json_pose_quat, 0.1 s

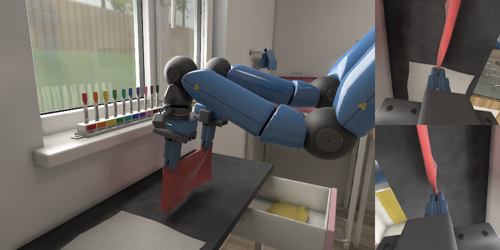R 592 75 924, 14 -1 -99, 99 -4 14, 2. L 601 258 922, 14 -1 -99, -99 4 -14, 2. Base. Camera 260 771 1163, 48 -84 -23, -87 -50 0
{"right": {"position": [0.592, 0.075, 0.924], "rotation": [0.051, 0.719, 0.692, 0.049], "gripper": 0.002}, "left": {"position": [0.601, 0.258, 0.922], "rotation": [0.046, -0.692, 0.719, -0.052], "gripper": 0.002}, "base": [0.000, 0.000, 0.000]}

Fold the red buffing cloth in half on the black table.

{"right": {"position": [0.588, 0.070, 0.924], "rotation": [0.052, 0.717, 0.693, 0.051], "gripper": 0.000}, "left": {"position": [0.595, 0.253, 0.923], "rotation": [0.051, -0.695, 0.716, -0.053], "gripper": 0.000}}
